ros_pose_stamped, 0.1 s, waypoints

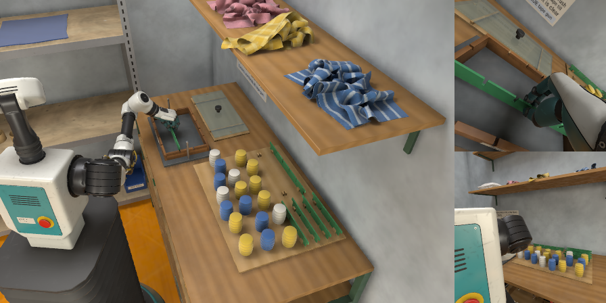R 652 -230 62, 4 -9 -99, 39 -92 10, 0, tips 14 40 124, 24 52 126, 5 53 124, -9 41 57, -20 38 54. Base. Camera -713 -611 1116, 76 6 -65, 9 -100 0
pose: {position: {x: 0.6525, y: -0.2298, z: 0.0620}, orientation: {x: 0.979, y: 0.198, z: 0.011, w: 0.049}}
gripper: {position: 0.0000}
thumb: {thumb_x: 0.0144, thumb_y: 0.0395, thumb_z: 0.1240}
index: {index_x: 0.0238, index_y: 0.0515, index_z: 0.1258}
middle: {middle_x: 0.0049, middle_y: 0.0527, middle_z: 0.1242}
ring: {ring_x: -0.0095, ring_y: 0.0413, ring_z: 0.0570}
little: {little_x: -0.0202, little_y: 0.0382, little_z: 0.0539}
base: {forward: 0.0000, left: 0.0000, turn_left: 0.000}

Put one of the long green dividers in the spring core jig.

pose: {position: {x: 0.6526, y: -0.2298, z: 0.0513}, orientation: {x: 0.979, y: 0.197, z: 0.012, w: 0.049}}
gripper: {position: 0.0003}
thumb: {thumb_x: 0.0202, thumb_y: 0.0765, thumb_z: 0.1036}
index: {index_x: 0.0180, index_y: 0.0308, index_z: 0.1151}
middle: {middle_x: 0.0052, middle_y: 0.0384, middle_z: 0.1160}
ring: {ring_x: -0.0097, ring_y: 0.0415, ring_z: 0.0565}
little: {little_x: -0.0194, little_y: 0.0382, little_z: 0.0545}
base: {forward: 0.0002, left: 0.0001, turn_left: 0.001}
